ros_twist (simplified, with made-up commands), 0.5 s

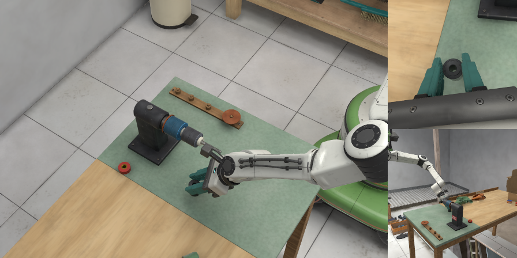R 772 -356 68, 25 -68 -69, -94 -35 0, 32. Base. Camera 1308 82 1256, -47 -37 -80, -58 82 -4

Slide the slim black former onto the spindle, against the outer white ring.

twist: {linear: {x: -0.006, y: 0.015, z: 0.023}, angular: {x: -0.06, y: 0.18, z: 0.19}}
gripper: {position: 0.000}
cmd_vel: {linear: {x: 0.000, y: 0.000}, angular: {z: 0.000}}
